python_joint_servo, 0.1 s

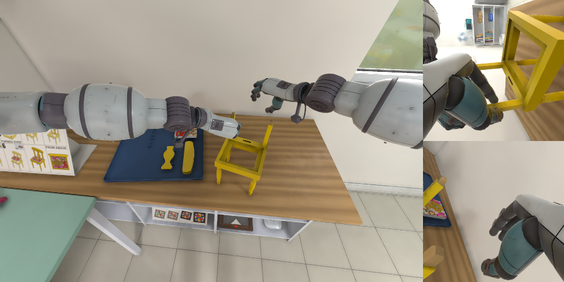R joints 103 55 -93 105 49 -21 20, 815 -135 276, 50 16 -85, 53 72 44, 51, tips 21 22 154, 30 93 155, 6 94 154. L joints 104 48 -101 115 48 -16 -32, 707 -14 230, 78 -26 -58, 30 95 -3, 3, tips 23 -41 153, 25 -73 155, 9 -55 81. Torso joints 497. Base. Head 6 46. Camera 184 8 686, 69 7 -72, 10 -99 0
right.servo_j([1.799, 0.960, -1.621, 1.836, 0.860, -0.366, 0.348])
right.gripper.move(0.051)
right.move_thumb(0.021, 0.022, 0.154)
right.move_index(0.030, 0.093, 0.155)
right.move_middle(0.006, 0.094, 0.154)
left.servo_j([1.812, 0.829, -1.771, 2.011, 0.843, -0.273, -0.567])
left.gripper.move(0.003)
left.move_thumb(0.023, -0.041, 0.153)
left.move_index(0.025, -0.073, 0.155)
left.move_middle(0.009, -0.055, 0.081)
torso.move(0.497)
base.move(0.000, 0.000, 0.000)
head.move(0.105, 0.803)

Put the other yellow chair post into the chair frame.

right.move_thumb(0.021, 0.023, 0.153)
left.gripper.move(0.004)
left.move_thumb(0.023, -0.040, 0.153)
left.move_index(0.024, -0.074, 0.155)
